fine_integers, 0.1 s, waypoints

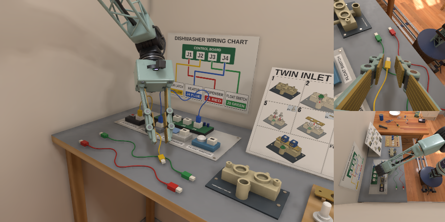R 888 104 76, -41 -49 -77, -78 62 2, 31. Base. Camera 379 -294 379, 76 56 -33, 60 -80 3
88800,10374,7577,10863,-22323,3661,3077,0,0,0

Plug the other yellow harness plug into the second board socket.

88467,10131,5718,10652,-21632,4312,3077,-5,-65,-3
